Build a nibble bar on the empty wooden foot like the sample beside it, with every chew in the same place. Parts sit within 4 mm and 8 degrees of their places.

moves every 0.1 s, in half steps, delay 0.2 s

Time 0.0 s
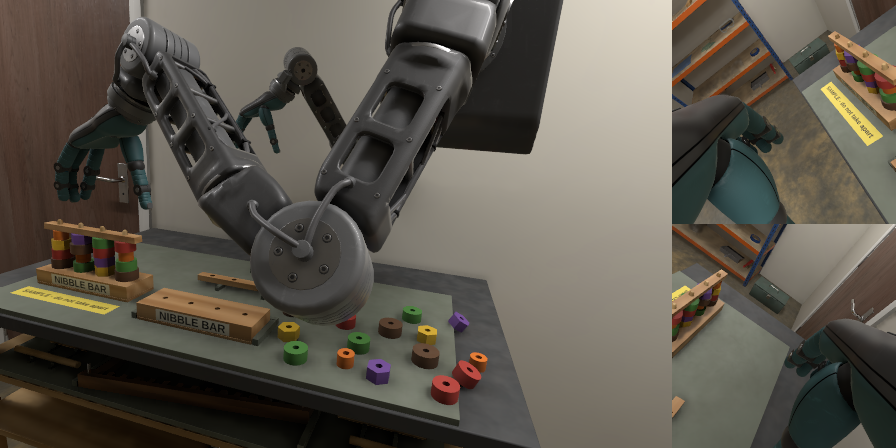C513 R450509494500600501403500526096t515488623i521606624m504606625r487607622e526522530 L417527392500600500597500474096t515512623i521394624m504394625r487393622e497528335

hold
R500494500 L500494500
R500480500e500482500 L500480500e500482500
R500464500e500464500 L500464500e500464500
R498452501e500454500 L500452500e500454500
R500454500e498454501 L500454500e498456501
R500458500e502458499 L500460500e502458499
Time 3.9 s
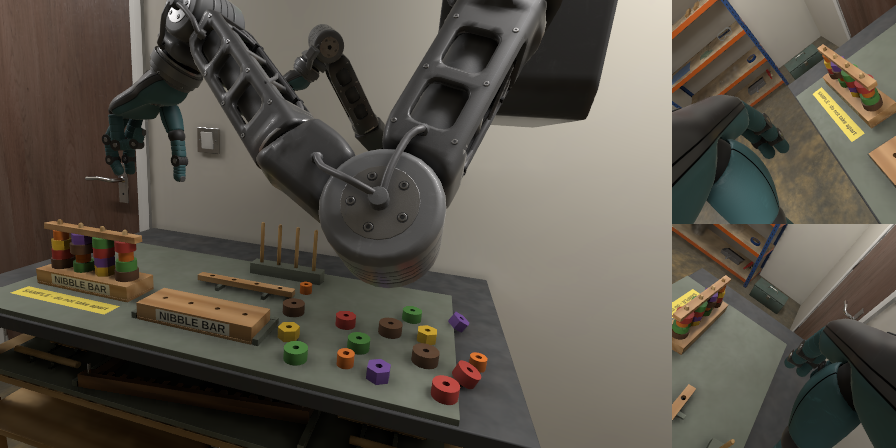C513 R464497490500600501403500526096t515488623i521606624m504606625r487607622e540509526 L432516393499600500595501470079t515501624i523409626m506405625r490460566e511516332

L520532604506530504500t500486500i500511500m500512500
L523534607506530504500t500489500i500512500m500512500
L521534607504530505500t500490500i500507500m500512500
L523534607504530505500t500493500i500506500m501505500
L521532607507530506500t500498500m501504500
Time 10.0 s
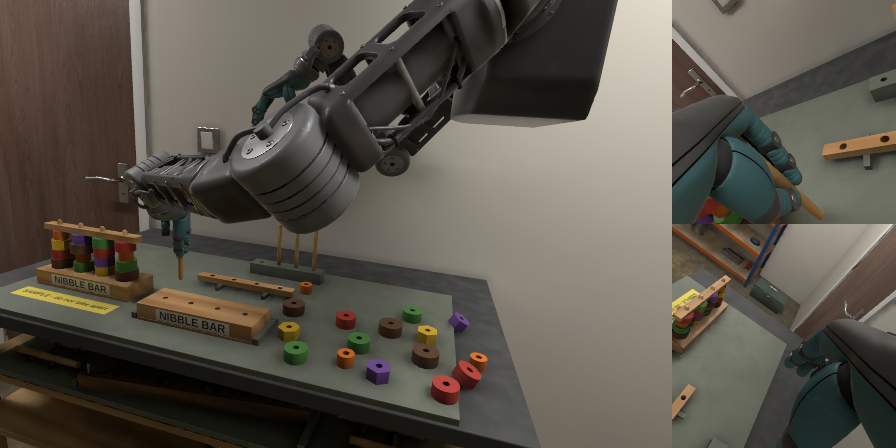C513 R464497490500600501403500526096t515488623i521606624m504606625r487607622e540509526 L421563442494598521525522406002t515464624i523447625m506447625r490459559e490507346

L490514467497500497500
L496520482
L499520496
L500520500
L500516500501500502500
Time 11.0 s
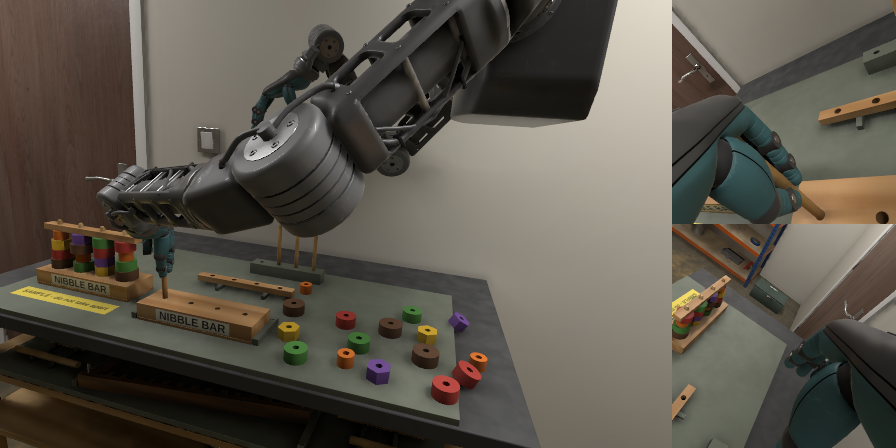C513 R464497490500600501403500526096t515488623i521606624m504606625r487607622e540509526 L418570431495598521526521406002t515464624i523447625m506447625r490459559e492508344

L509540496m500501500r500499499
L512548498t501492498i499504499m500503499r500499499
L512546498r500499498
L510536498
hold
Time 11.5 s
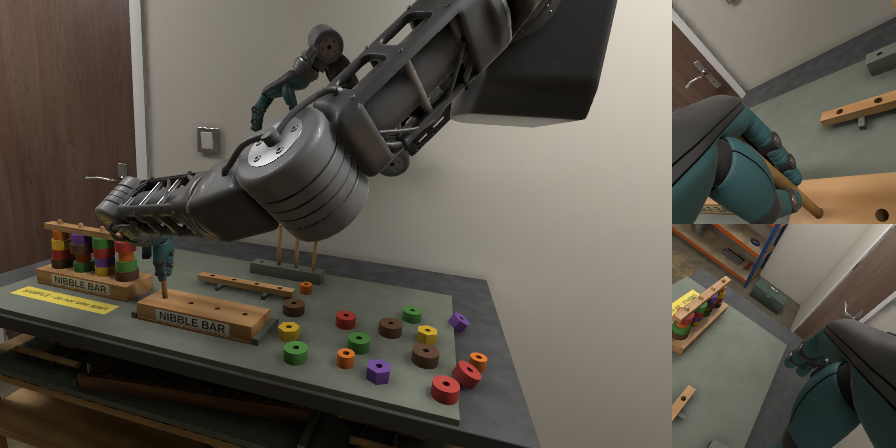C513 R464497490500600500403499526096t515488623i521606624m504606625r487607622e540509526 L417572431494597525526525407002t515465624i523447625m506448625r490457558e493509344

hold
L512538498
L513546500
L515552499
L516556496
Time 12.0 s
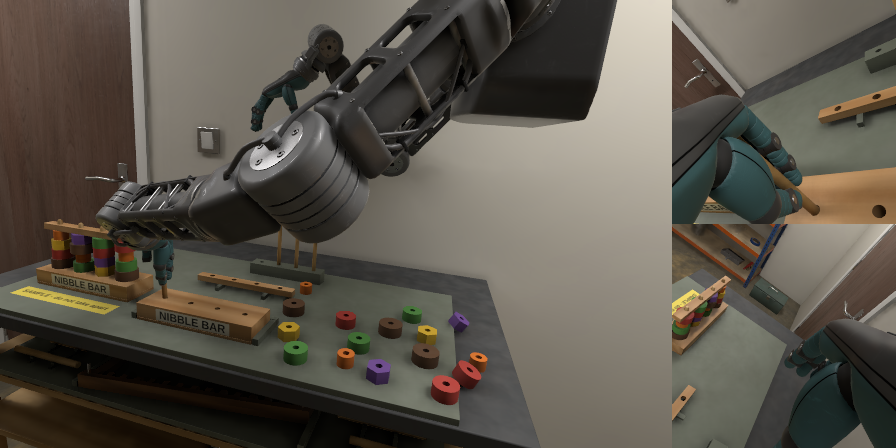C513 R464497490500600501403499526096t515488623i521606624m504606625r487607622e540509526 L417574431494597525526526407002t516465624i523448625m507448625r490457556e493509345

L518550496
L518544496
hold
hold
L518544496t500493498i500503499
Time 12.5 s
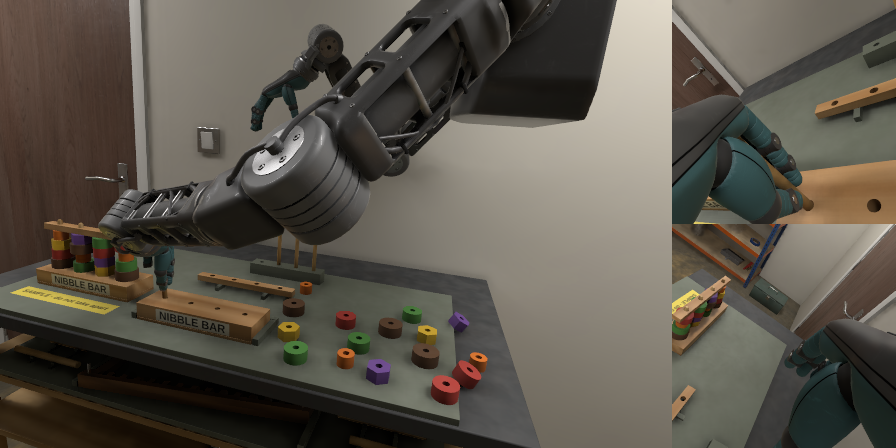C513 R464497490499600501403499526096t515488623i521606624m504606625r487607622e540509526 L417577431493597525526526407002t516465624i523448625m507449624r490457556e493510346

L519548495t500498500i500501500m500501500
L519550495t500501500i500499500m500499500
Lt500503500i500497500m500496500
Lt500504500i500494500m500494500
Lt499513499i500483499m500483500r500502504
Li500485500m500485501r500501505
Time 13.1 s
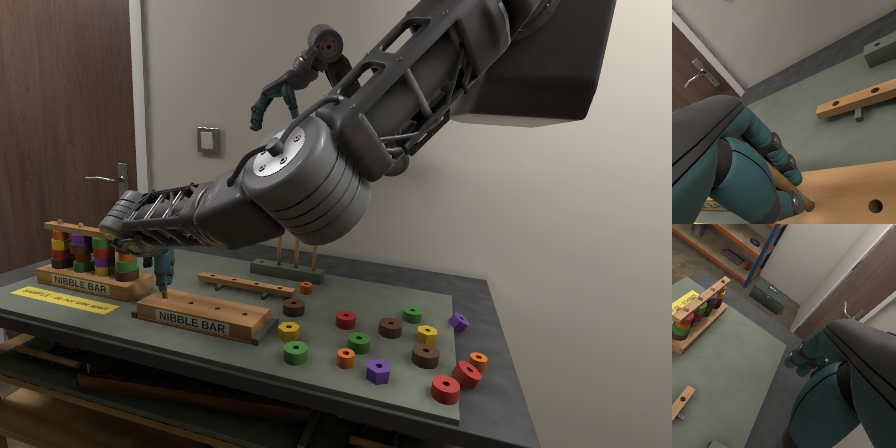C513 R464496490499600501403499526096t515488623i521606624m504606625r487607622e540509526 L417577431493596525525526407006t516468625i524447626m507448624r490457556e494511346

L522552490t499504500i500490500r500501505
L524556489t500498500r500501505
L525558488r500501504
Lr500501504
Li500501500
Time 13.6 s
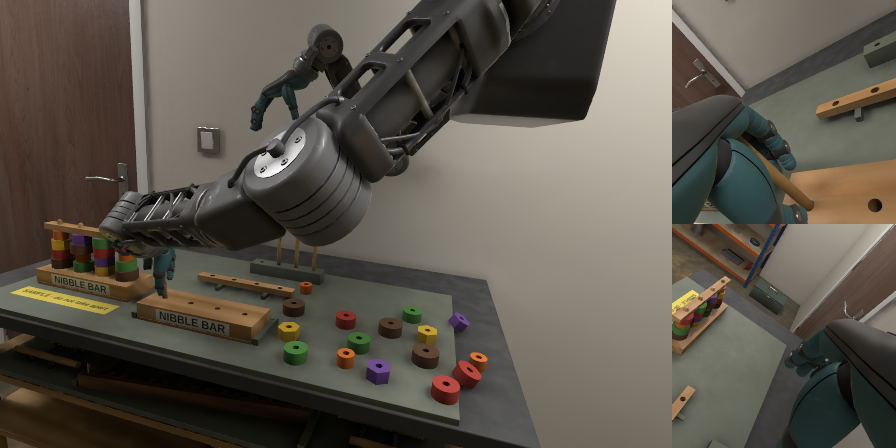C513 R464497490499600501403499526096t515488623i521606624m504606625r487607622e540509526 L418578431493596525526526407032t515478624i524430625m507431625r490459562e494511346

hold
hold
L522552490
L522556490
Lm499500500
hold
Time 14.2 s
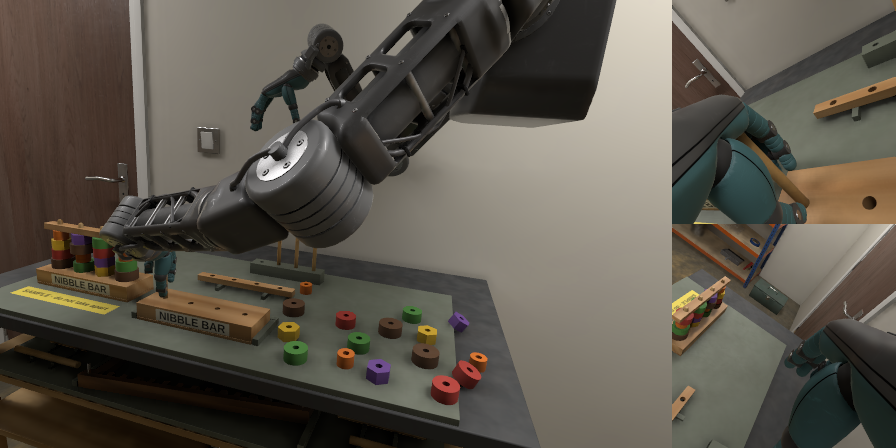C513 R464496490499600501403499526096t515488623i521606624m504606625r487607622e540509526 L418578431493596527525528407030t515476624i524431625m507431625r490460566e494511346

hold
L516538492495502498500
L509516496497502499500
L504478499499500498500m501500500
L498438501i500499500
L494400502
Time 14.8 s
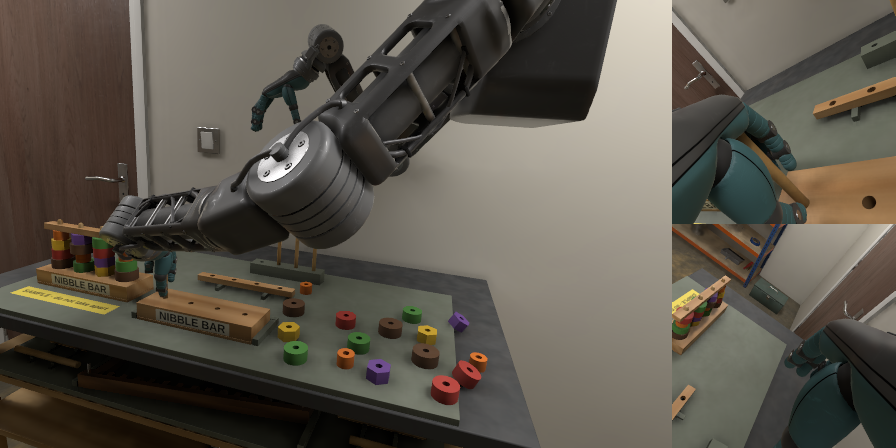C513 R464497490500600501403500526096t515488623i521606624m504606625r487607622e540509526 L418578431493596527525528407030t515476624i524431625m506431625r490460566e494511346

L497388503501500502500e483464455
L509394514e484466463
L522406530i500501500e485474478
L541438557499500498500
L557474577
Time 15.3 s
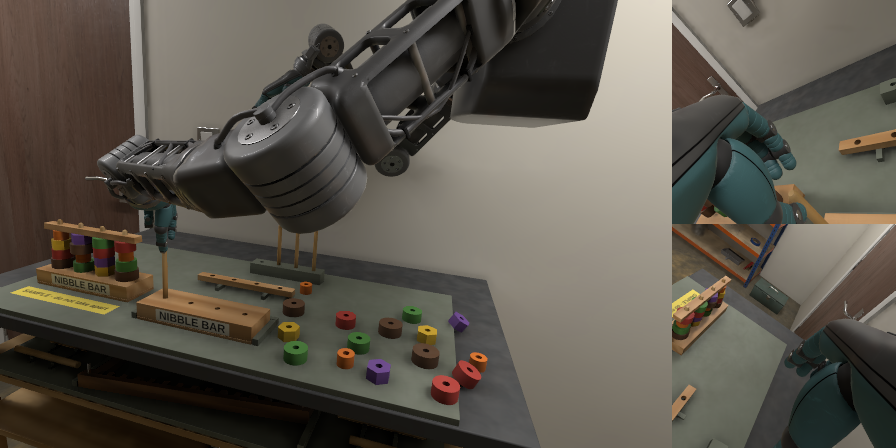C513 R464496490500600500403500526096t515488623i521606624m504606625r487607622e540509526 L419552433492596527525528407030t515476624i524430625m507431625r490460566e491505337

L568498590497500499500
L568504590
L566508590497500499500
L566508590
L566508590497502499500
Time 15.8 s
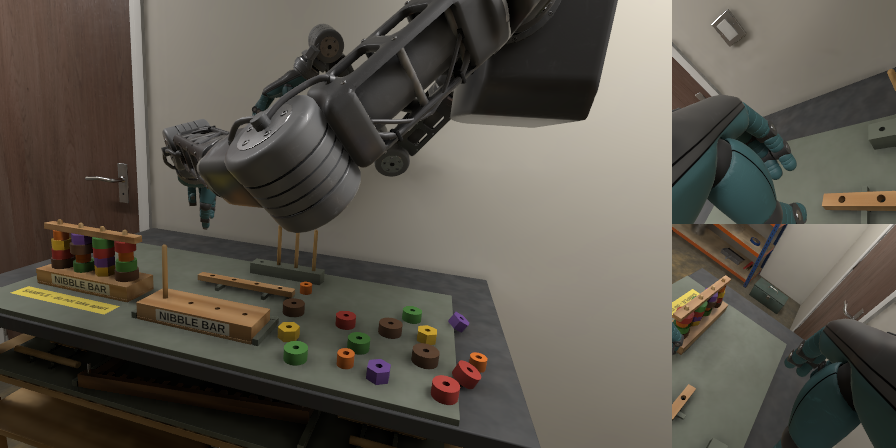C513 R464497490500600501403500526096t515488623i521606624m504606625r487607622e540509526 L434547454493597525526526407030t515476624i524431625m507431625r490460566e490506342

L565508589
L566508590
L568508590498500501500
L565508587497500499500
L561506582497500499500
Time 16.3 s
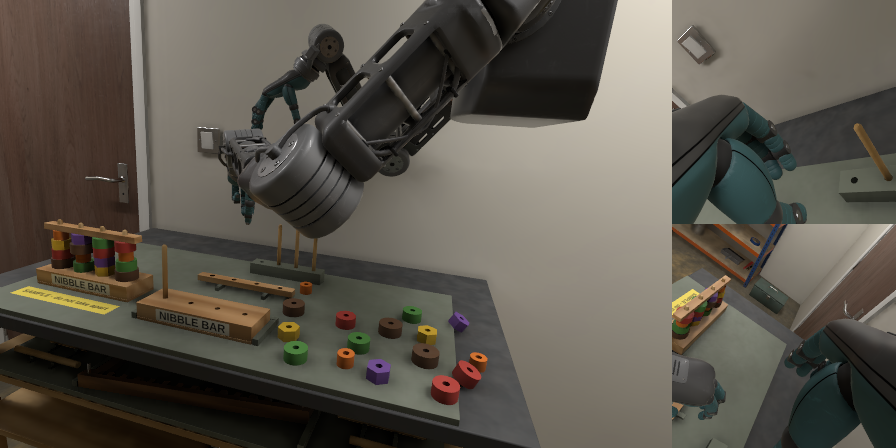C513 R464497490500600501403500526096t515488623i521606624m504606625r487607622e540509526 L451549477494597523525524406030t515476624i524431625m507431625r490460566e492512359

L548504565
L535504547
L517502523
hold
L500500500
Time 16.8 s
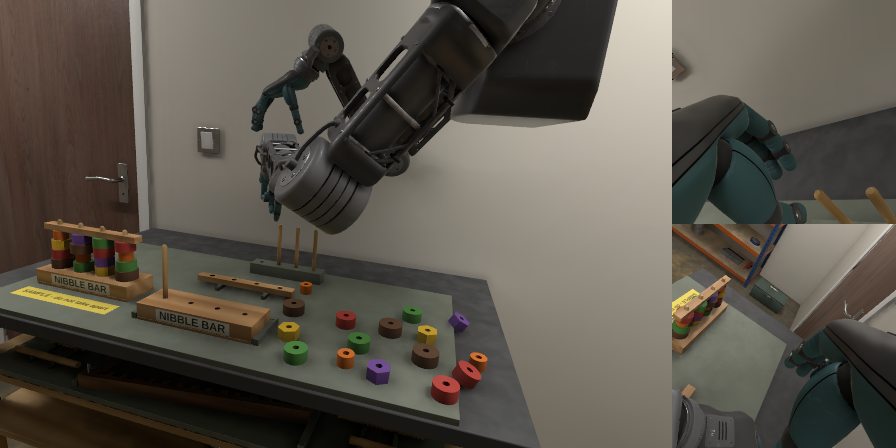C513 R464497490500600501403500526096t515488623i521606624m504606625r487607622e540509526 L464551494495598521525522406030t515476624i524431625m507431625r490460566e496515375

hold
L500504500
L506518500
L513536501t500496500i500505500m500505500
L514566503
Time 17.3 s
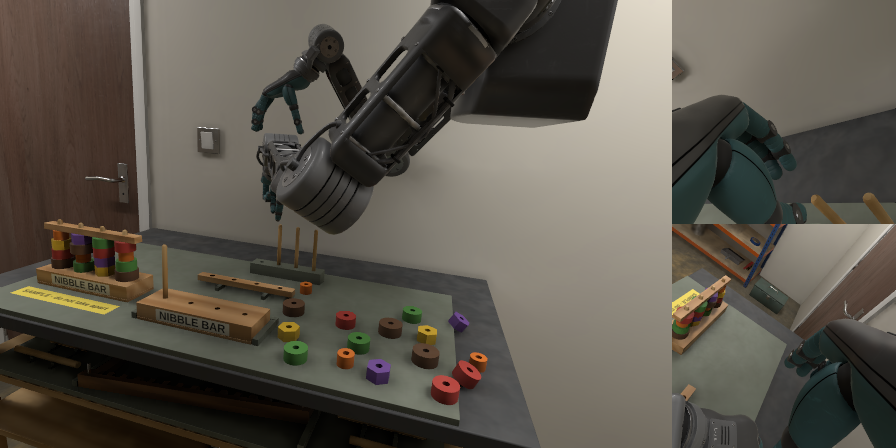C513 R464497490500600501403500526096t515488623i521606624m504606625r487607622e540509526 L464551495495597522525522406030t515476624i524431625m507431625r490460566e497515375

L510588503t500496500i500504500m500505500
L504596500t500499500i500501500m500501500
L502586499t500497499i500502499m500502499r500500499
L500564500t500497500i500505500m500505500r501500500
L500540500t500497500
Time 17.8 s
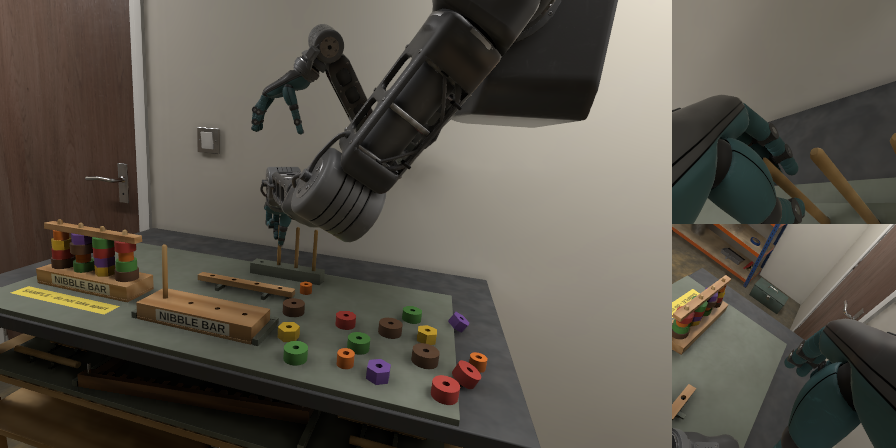C513 R464497490500600501403500526096t515488623i521606624m504606625r487607622e540509526 L466571495495598522525522406020t515472624i524436625m507436625r490460566e501518377

L500518500i500504500m500504500
Lt499497501i500505500m500505500r499500500
Li500505500m500505500r499500500
Lt500496500i500505500m500505500
Lt500494500i500505500m500501500
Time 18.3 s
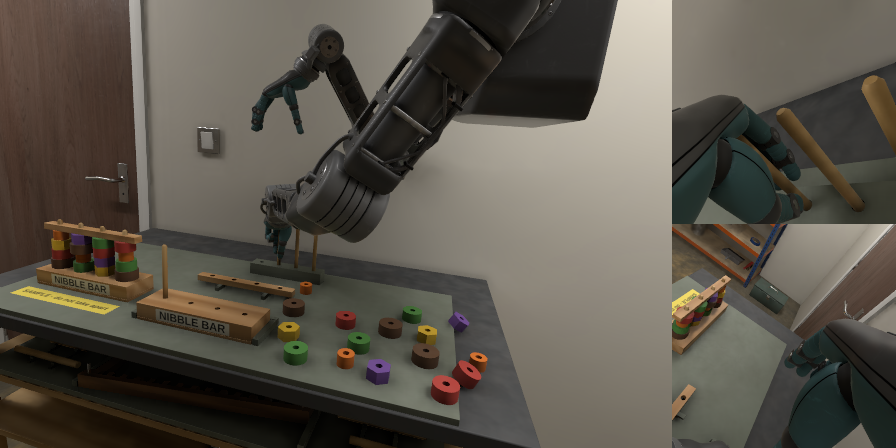C513 R464497490500600501403500526096t515488623i521606624m504606625r487607622e540509526 L467578495495597522525522406009t515468625i524443625m507443625r490460566e503519379

L499488498t500494500i500504500
L499472498t500498499i499502499m500502499
L497452499t501495498i499503498m499505498r500500499
L497438497t501494497i499503498m499506497r500500497
L492438484t501494498m500505498
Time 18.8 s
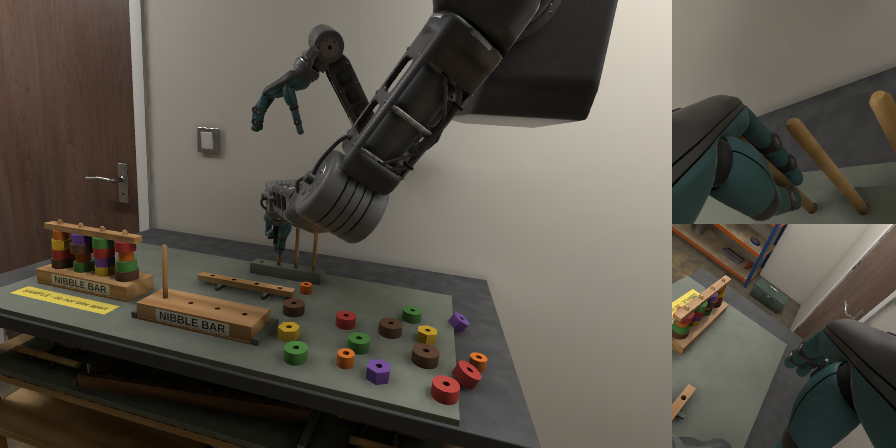C513 R464497490500600501403500526096t515488623i521606624m504606625r487607622e540509526 L466574495495597522525522406003t515464625i524447626m507445626r490460566e503519378

L484448468r500500497
L471466447m500503499r500500497
L460484428t500494498
L451498416r500499498e474482426
L449504410e477478423
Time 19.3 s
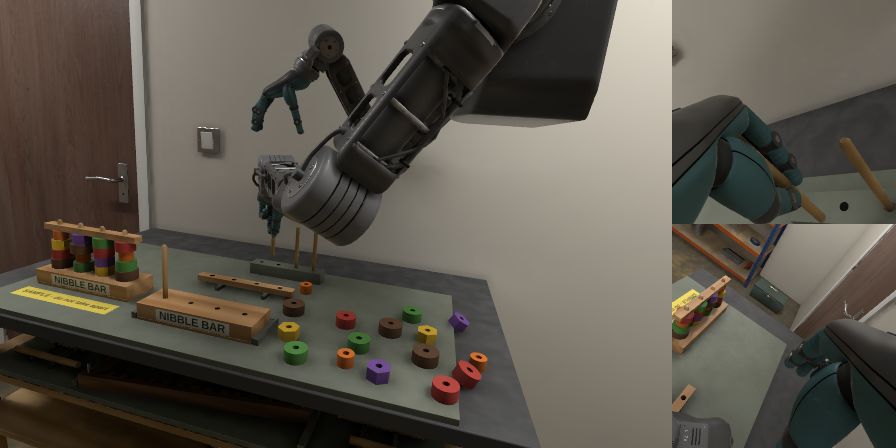C513 R464497490500600501403500526096t515488623i521606624m504606625r487607622e540509526 L462561487494597522525522406001t515464624i524448625m507446625r490460561e499517370

L448506408e483478425
L448506408r500499499e488478430
L446506407
L446504409
L449506410
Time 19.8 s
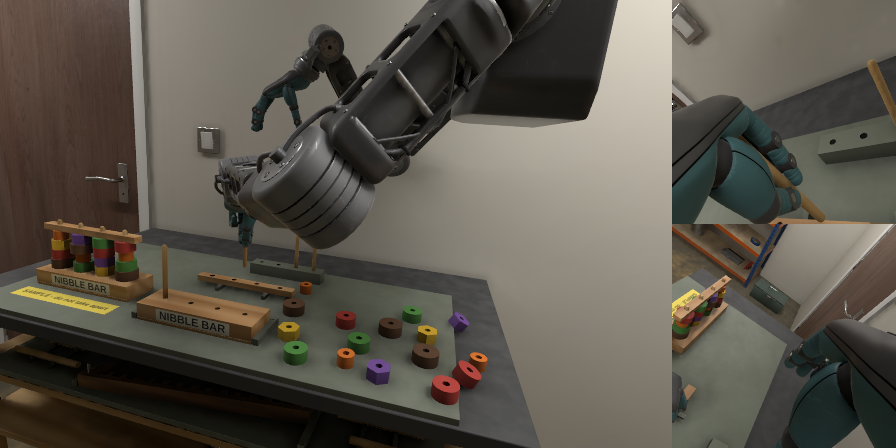C513 R464497490500600500403500526096t515488623i521606624m504606625r487607622e540509526 L449562463494597522525523406001t515463624i524448625m506446625r490458559e494512351

L452506413
L460506428499500498500
L471504447
L483502472
hold
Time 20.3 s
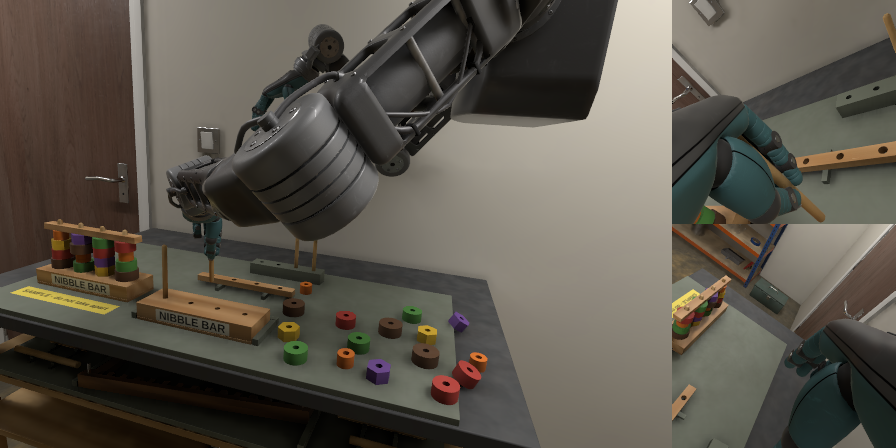C513 R464497490500600500403500526096t515488623i521606624m504606625r487607622e540509526 L437563442495597522525522406001t515463624i524448625m506446625r490458559e493506336

hold
L500500500
hold
L496500482
L490500461
L484502446
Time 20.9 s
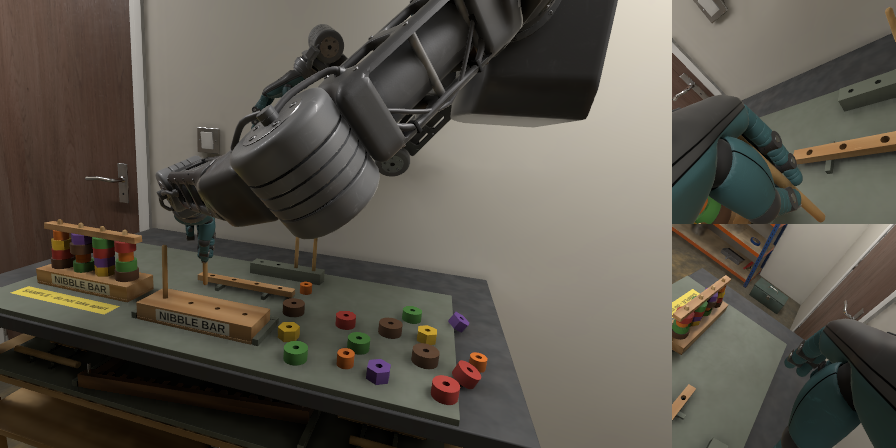C513 R464497490500600501403500526096t515488623i521606624m504606625r487607622e540509526 L435563439495598522525522406001t515463624i524448625m506446625r490458559e493505334

L485506448501500502500
L488512462
L494518479
L500522494
L499520498
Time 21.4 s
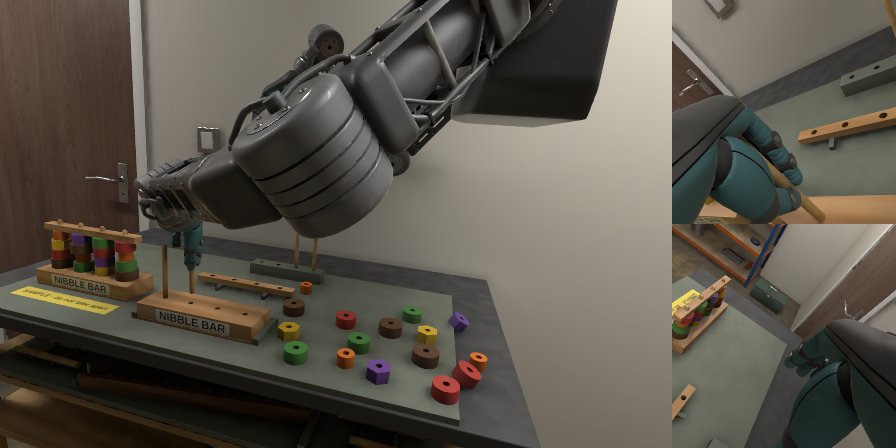C513 R464497490500600500403500526096t515488623i521606624m504606625r487607622e540509526 L432564428494597522525523406001t515463624i524448625m506446625r490458559e495503328

L500518500
L501516502
L502518499498500501500
L504520499
L506524498t499494498m500504498r500500499
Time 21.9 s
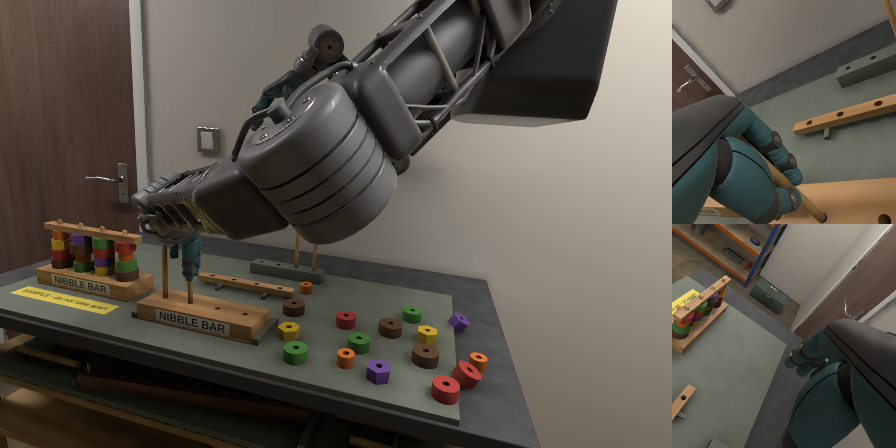C513 R464497490500600501403500526096t515488623i521606624m504606625r487607622e540509526 L432569427494597522525523406001t515463624i524448625m506446626r490458559e496505329

L509530496t499494499i499504499m500505498
L511536494t499493498r500500498
L511542494t500493498i498505499r500499498
L509536495
hold
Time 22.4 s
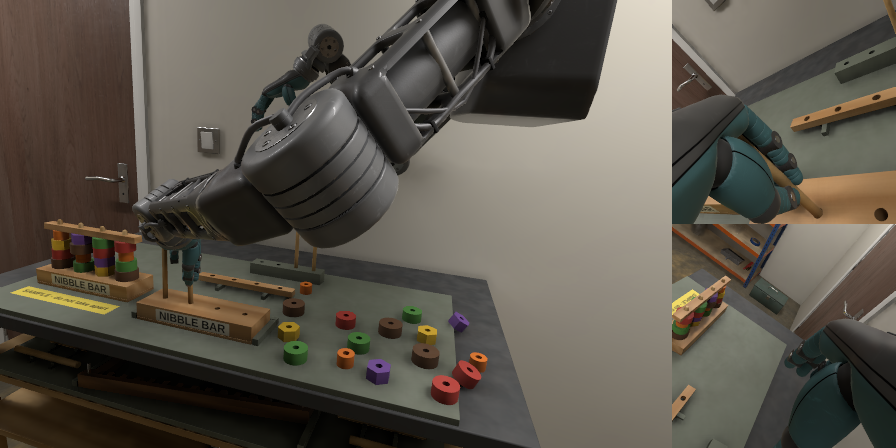C513 R464497490500600501403499526096t515488623i521606624m504606625r487607622e540509526 L432572427493597522525523406000t515462624i524447625m507446625r490458558e497506330

Lr500500499
hold
hold
L509524496
L509532496
L509536496
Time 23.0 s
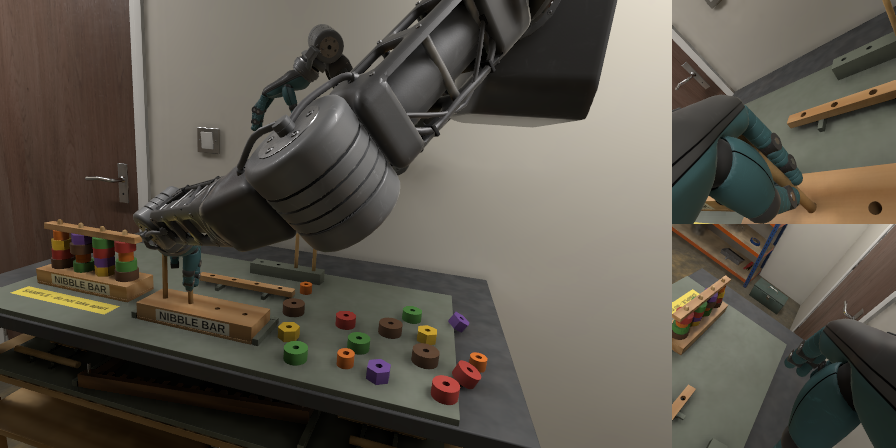C513 R464497490500600501403499526096t515488623i521606624m504606625r487607622e540509526 L432574427493597522525523406000t515462624i524447626m507446626r490457556e498507331

L509536496
L509532496
hold
hold
L511532494t501495499i499503499m499503499
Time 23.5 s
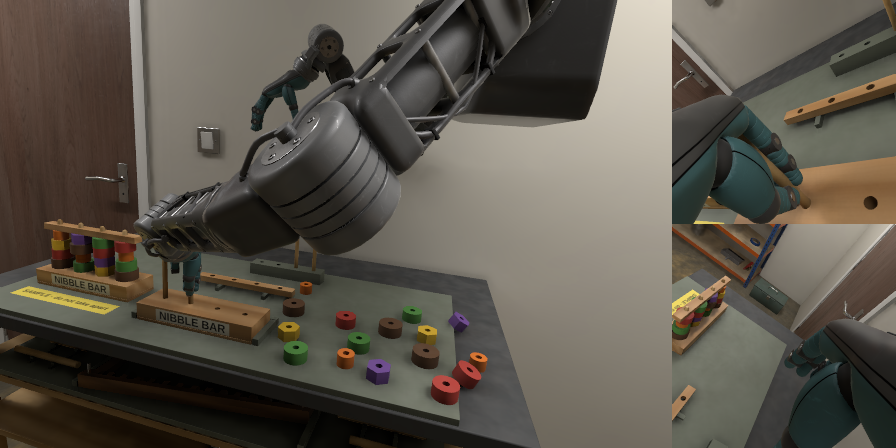C513 R464497490500600501403499526096t515488623i521606624m504606625r487607622e540509526 L432577427493597522525524406000t515462624i524447626m507447625r490457556e498508332

L511538496t500499500i500501500m500501500
L511538496t500501500i500499500m500498500
Lt500503500i500497500m501495500
Lt500506500i500492499m500491500r500500501
Lt500515500i500483499m500483500r500501505
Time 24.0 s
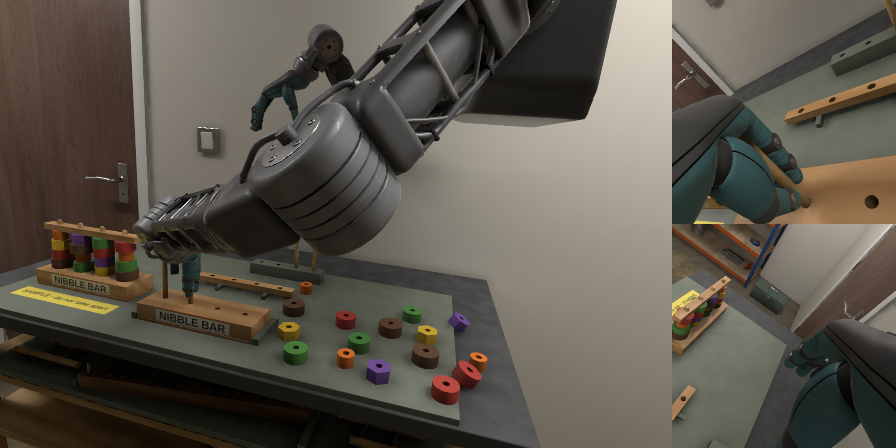C513 R464497490499600500403499526096t515488623i521606624m504606625r487607622e540509526 L432577427493597523525524406003t515464624i524445626m507446625r490457556e498508332

Lt500511500i499482498m499483499
L515538494t500505500i499486498m500491500r500501505
L515544494i499493498m500500501r500501505
L517546494m500503500r500501505
L517546494i500501500m500503500r500501503
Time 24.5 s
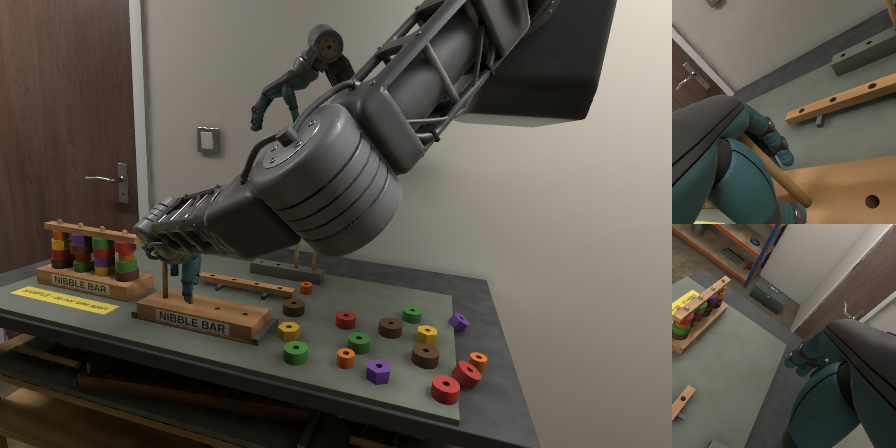C513 R464497490500600501403499526096t515488623i521606624m504606625r487607622e540509526 L432578427492597524525525406035t515476624i523425624m506427625r490458562e498508332

Li500502501
Li500504501
Li500504501
L515536494494502496500i500504501
L509520496497500497500i500504501
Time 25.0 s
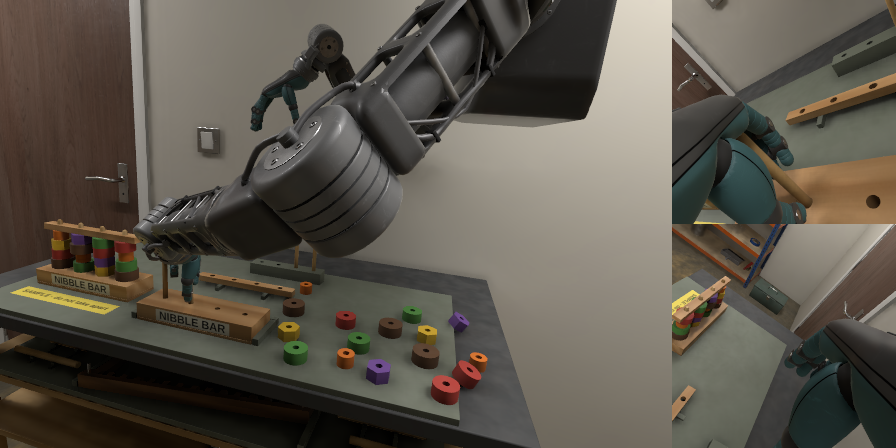C513 R464497490499600500403499526096t515488623i521606624m504606625r487607622e540509526 L431578427492597524525525407032t515476624i523426624m506430625r490460566e499508333

L504490499499500498500
L500450500500500500500i500503501
L494410502e481462467
L494390502i501500500
L505392507
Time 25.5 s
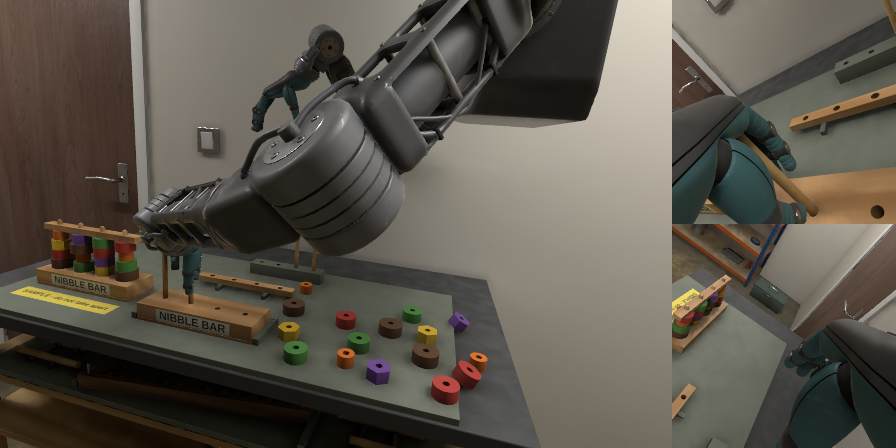C513 R464497490500600501403500526096t515488623i521606624m504606625r487607622e540509526 L432571427492597525525526407030t515476624i523431626m506431625r490460566e498507331

L517400523
L532426546
L548462570
L563492587499500498500
L565504593
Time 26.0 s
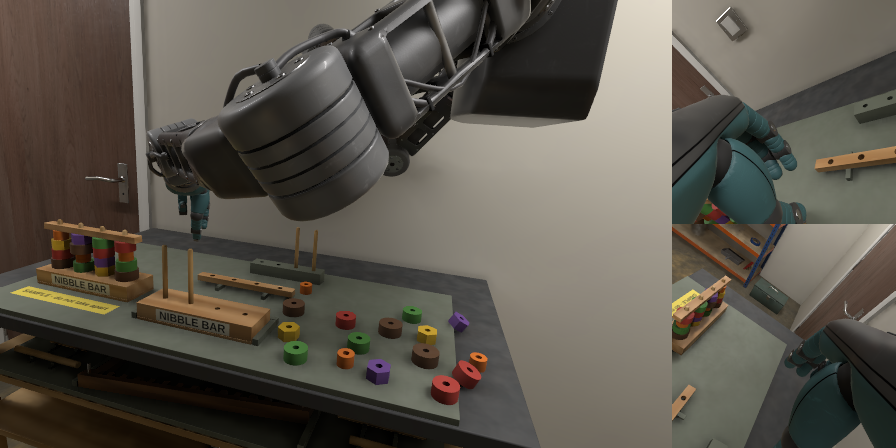C513 R464497490500600500403499526096t515488623i521606624m504606625r487607622e540509526 L436547434492597524525525407030t515476624i524431626m506431625r490460566e494499325

L564506591497500499500
L564508589
L564508589
L564510589
L564510591499502498500
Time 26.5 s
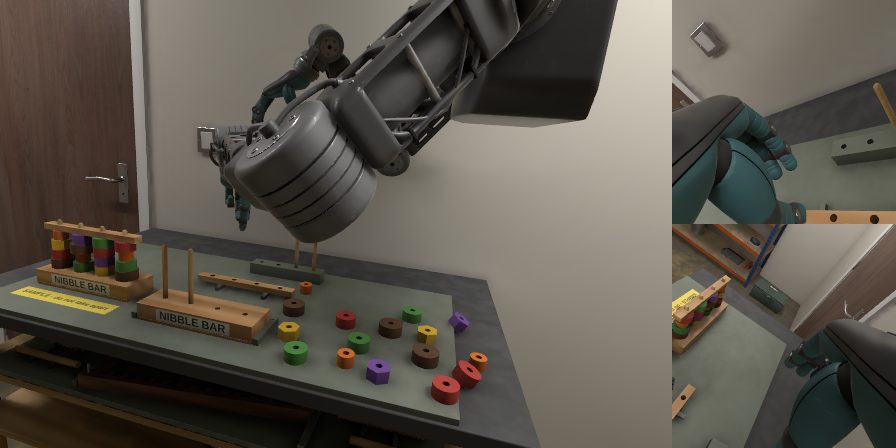C513 R464497490500600501403500526096t515488623i521606624m504606625r487607622e540509526 L452548458493597523525524406030t515476624i524431626m506431625r490460566e493507339

L564508591
L563508587
L561508584
L553506574497500499500
L539504558
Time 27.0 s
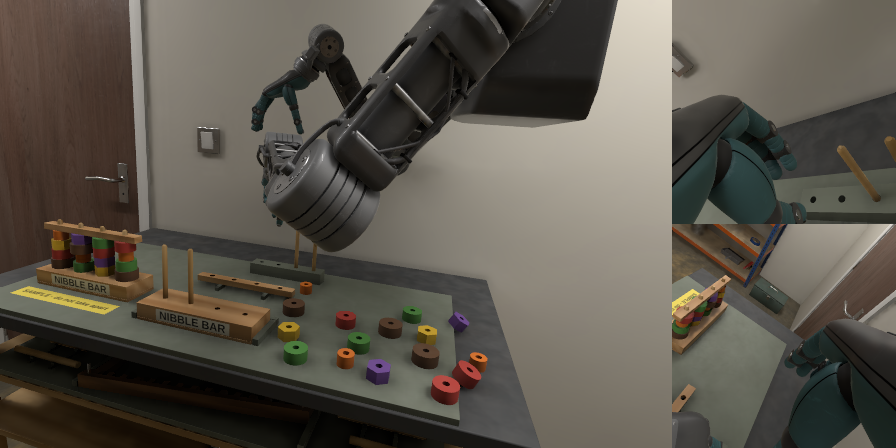C513 R464497490500600501403500526096t515488623i521606624m504606625r487607622e540509526 L469550481494597522525523406030t515476624i524431626m506431625r490460566e497516358

L523502534
hold
L503500501
hold
hold
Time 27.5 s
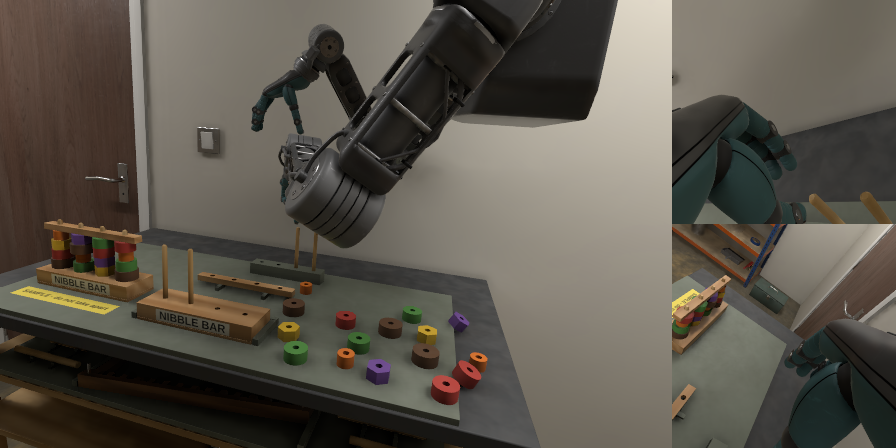C513 R464497490500600501403500526096t515488623i521606624m504606625r487607622e540509526 L476551491495598521525522406030t515476624i524431626m506431625r490460566e500518370

L505518502
L512538504t500495500i500506500m500505500
L512568504
L507588502t500495500m500505500
L503594501t500496499i499503499m500502499
L503584501t500496500i500506500m500505500
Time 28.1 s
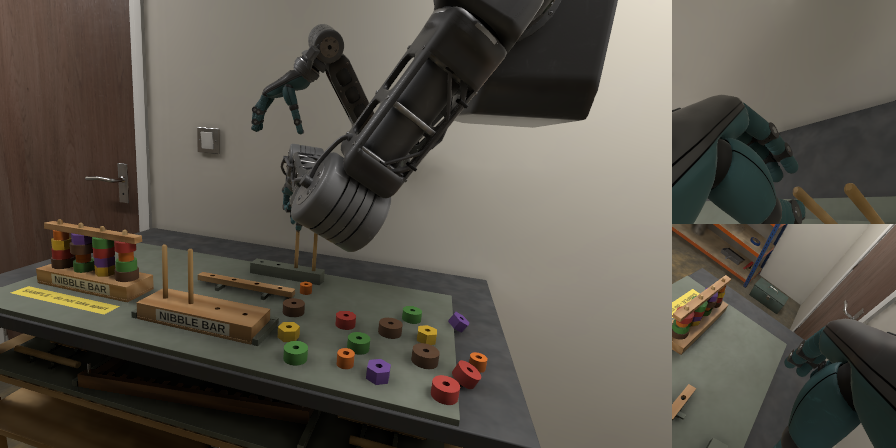C513 R464497490500600501403500526096t515488623i521606624m504606625r487607622e540509526 L478558492495598521525522406022t515472624i524435626m506434625r490460566e503520370

L500562500m500505500
L500538500t500497500i500505500
L500518500t500496500i500506500m500505500
Lt500496500i500506500m500505500
Lt500496500i500506499m500505500
